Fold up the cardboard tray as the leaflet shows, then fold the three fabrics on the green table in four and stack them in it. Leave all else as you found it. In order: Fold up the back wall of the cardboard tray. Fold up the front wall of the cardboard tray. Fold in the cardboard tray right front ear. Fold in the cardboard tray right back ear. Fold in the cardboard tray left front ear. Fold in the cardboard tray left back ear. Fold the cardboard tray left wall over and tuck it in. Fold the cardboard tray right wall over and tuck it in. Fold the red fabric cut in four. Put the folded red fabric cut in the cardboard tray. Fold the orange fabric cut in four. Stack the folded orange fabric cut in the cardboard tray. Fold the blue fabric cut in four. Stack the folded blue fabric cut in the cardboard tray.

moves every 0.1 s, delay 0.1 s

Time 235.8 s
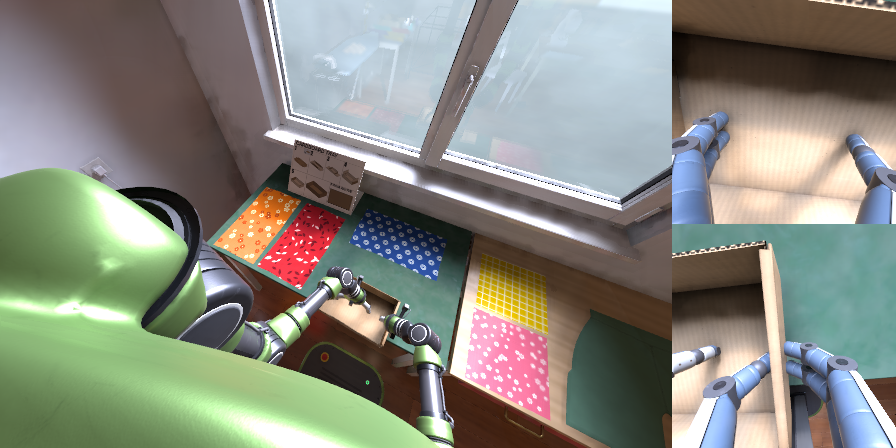C556 R556744292508598520587503452004t500486647i512507645m488507645e552656195 L519750315498600502588503453126t500576641i512432647m488432647e454659262

R499501501497500494500
R499502500497500494500 Li500500499m500500499
R499502500497500494500
Lm500500499
R500502500
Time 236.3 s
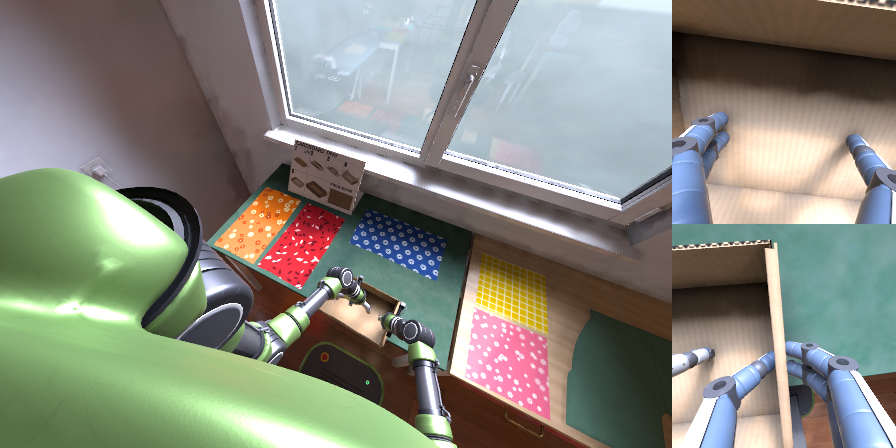C556 R556745292516597516587494452004t500487646i512508645m488507645e554656195 L519750315498600502588503453126t500576641i512432646m488432646e454659262

Lm500501500
Li500501501m500502501
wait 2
R500502499504500498500
R500502498508500497500
R500502498512499496500
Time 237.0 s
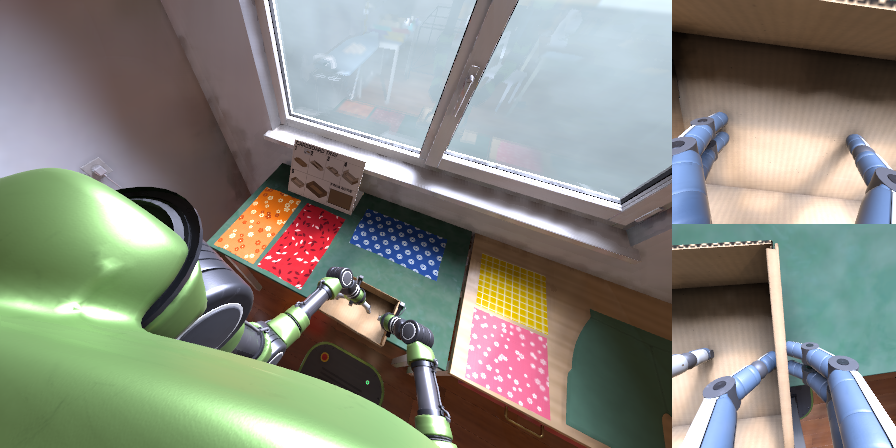C556 R556745292518596521587494451004t500487646i512508645m488507645e554656194 L519750315498600502588503453126t500576641i512432646m488432646e454659262

R500502497513499496500
R499502498513499496500
R500502498513500496500 L497504499
R500502498510500497500 L500494499
L504482500498500497500
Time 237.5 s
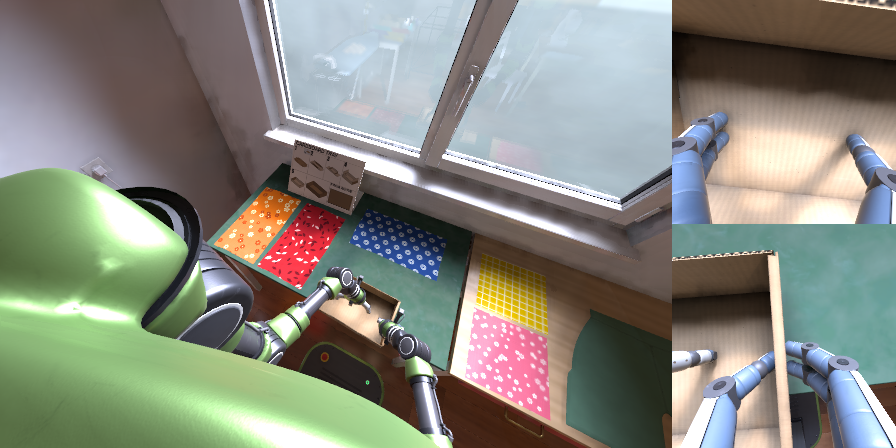C556 R556745291522591536587498452004t500487646i512508646m488507645e554654187 L519750314498600501588502453126t500576641i512433646m488433646e454659262

L515471503495501492500m500500501
L526465505492501486500
L533464506490502482500m500499500
L534466505490502481500
L524476503493502486500
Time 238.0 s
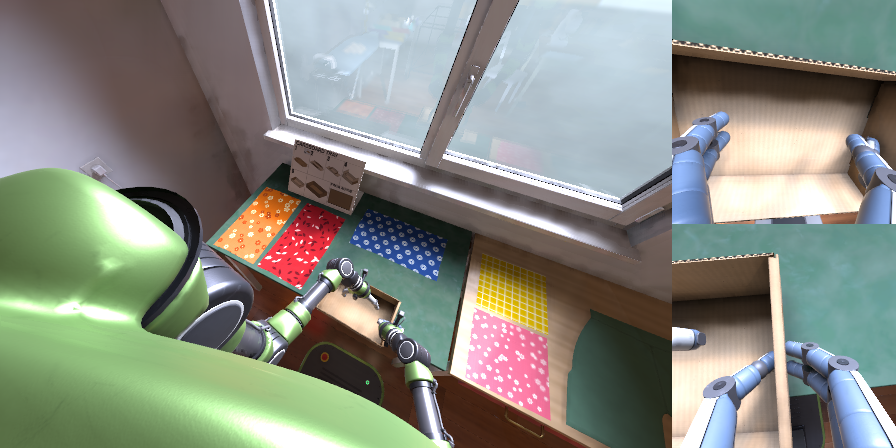C556 R556745291522590538587499452004t500487646i512508646m488508645e554654186 L529737316516598491586482452126t500576641i512433647m488433647e456659263

L513487501
hold
hold
hold
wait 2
Lt500475505i500512501m500511501
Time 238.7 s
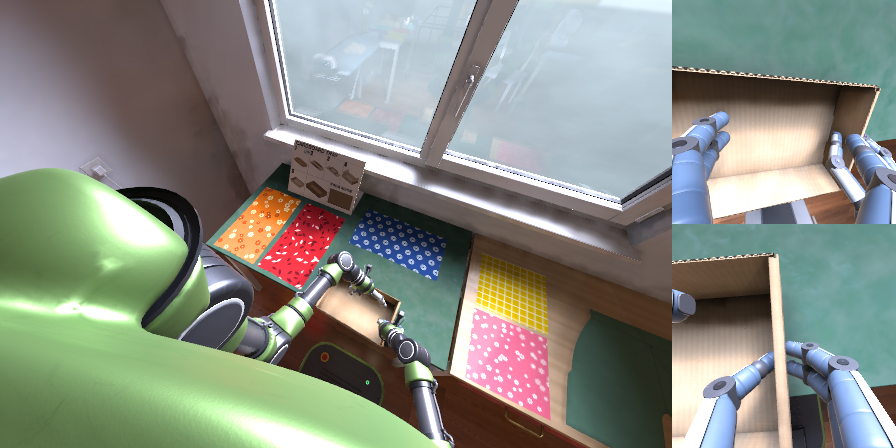C556 R556745291522590538587499452004t500487646i512508646m488508645e554654186 L533734316523597488584474452126t500576641i512433647m488433647e457659265

Lt500468507i500522504m500522504
Lt500468505i500522503m500522503
Lt500472499i500522501m500522501
Lt500482498i500522499m500522499
Li500522498m500522498
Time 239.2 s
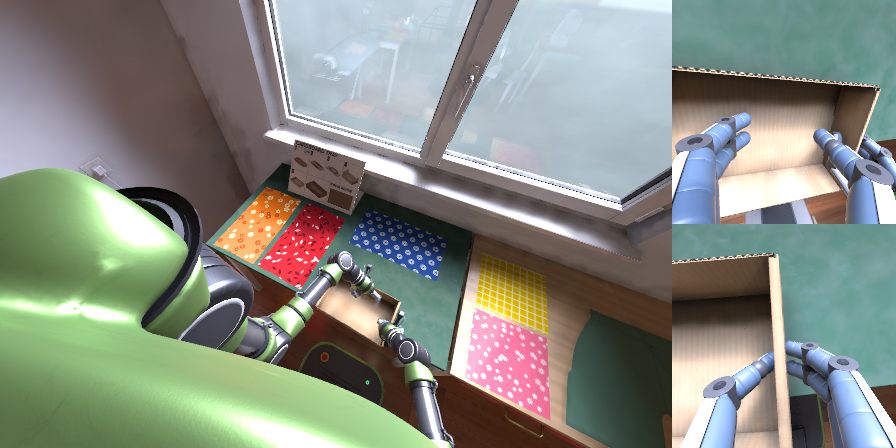C556 R556745291522590538587499452004t500487646i512508646m488508645e554654186 L533734316523597488584474452056t500535646i512462649m488461649e457659265

Li500521496m500521496
Li500520496m500520496
Li500518496m500518496
Li500516496m500515497
Li500513496m500514496
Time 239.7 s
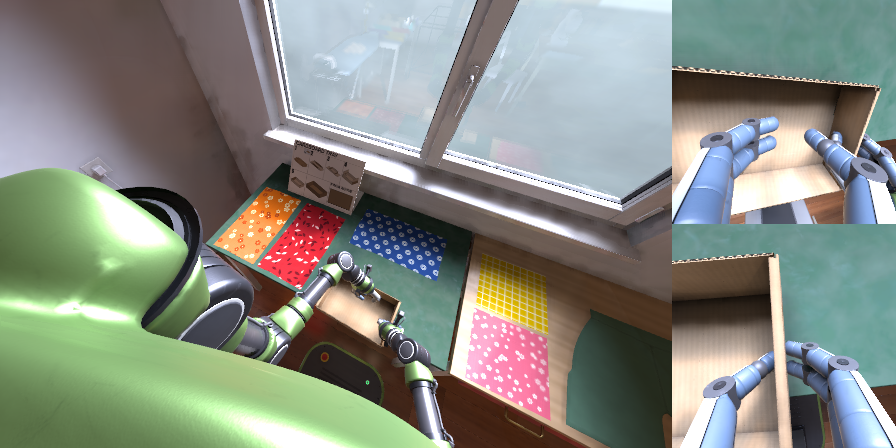C556 R556745291522590538587499452004t500487646i512508646m488508645e554654186 L533734316523597488584474452024t500531646i512490644m488489644e457659265

Li500509497m500510497
hold
hold
L512495497498500497500
L525491493496500494500
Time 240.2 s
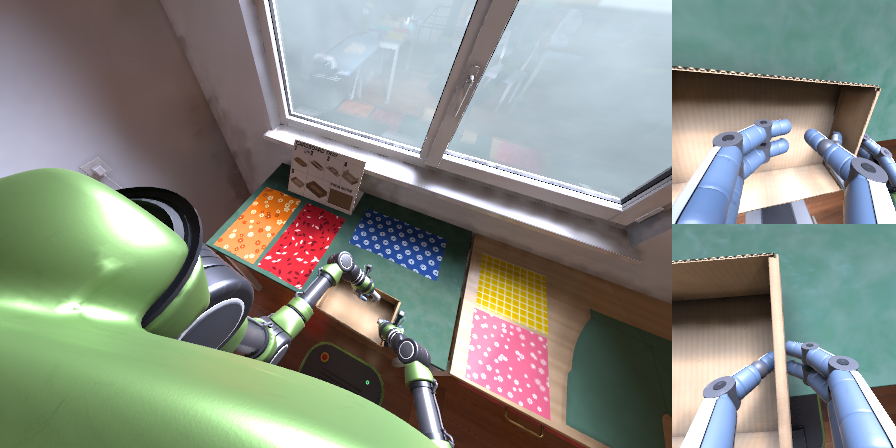C556 R556745291522590538587499452004t500487646i512508646m488508645e554654186 L534734316523596487584474452015t500531646i512499642m488499642e457659265

L535487491495500491500
L538486490495500491500
L538486490495500490500
L538487489494500490500
L538492487495500491500
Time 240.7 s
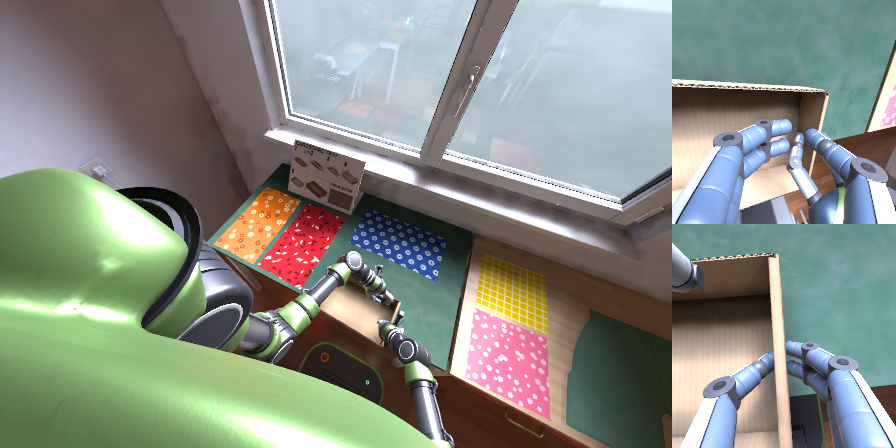C556 R556745291522590538587499452004t500487646i512508646m488508645e554654186 L549728312535592480580460455015t500531646i512499642m488499642e461659269

L537498484495500492500
L537502482496500493500
L534504482496500493500
L524503487
hold
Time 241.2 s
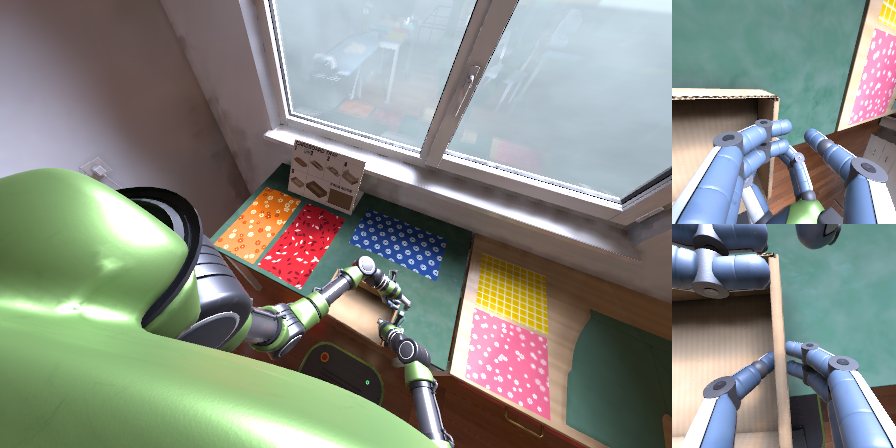C556 R556745291522590538587499452004t500487646i512508646m488508645e554654186 L565729305544586475575449458015t500531646i512499642m488499642e466658273

hold
hold
hold
L499507500
L500514500
L500516500
